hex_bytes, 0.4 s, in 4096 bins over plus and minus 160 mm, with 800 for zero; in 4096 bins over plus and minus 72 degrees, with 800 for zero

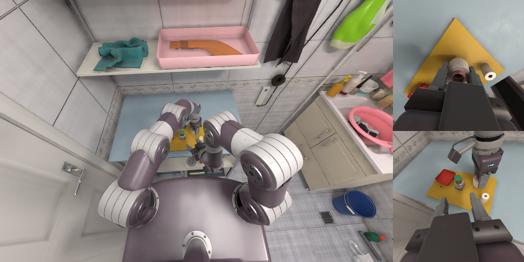R -21 751 377, -46 52 72, 84 0 54, 54. L -14 843 532, 0 100 -1, 57 -1 -82, 48. Base. Camera 1715, 0 85 53, 100 0 0

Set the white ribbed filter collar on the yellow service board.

8017F97FC8008008006D180B7FE8E48087FF82C97F800800800
